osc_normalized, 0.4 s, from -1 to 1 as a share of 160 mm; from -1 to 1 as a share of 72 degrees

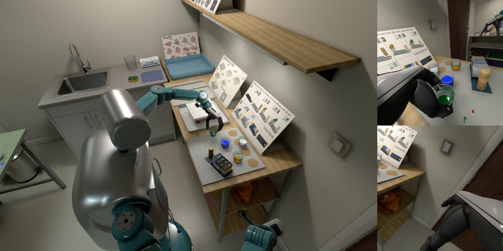R 494 -292 1027, 0 28 -96, 100 2 0, 71, tips 15 -12 123, 16 105 124, 6 43 74. L 522 334 999, -28 -45 -85, -84 54 -1, 48, tips 15 -14 125, 21 -78 125, 4 -78 125. Base. Camera 183 -503 1832, 16 73 -66, 96 -26 -6

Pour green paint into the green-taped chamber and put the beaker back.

[0.000, 0.000, 0.000, 0.000, 0.000, 0.000, -0.47, 0.000, 0.000, 0.000, 0.000, 0.000, 0.000, 0.000, 0.000, 0.000, 0.003, -0.002, -0.187, 0.000, 0.000, 0.000, 0.30, 0.000, 0.000, 0.000, 0.000, 0.000, 0.000, 0.000, 0.000, 0.000, 0.000, 0.000, 0.000]
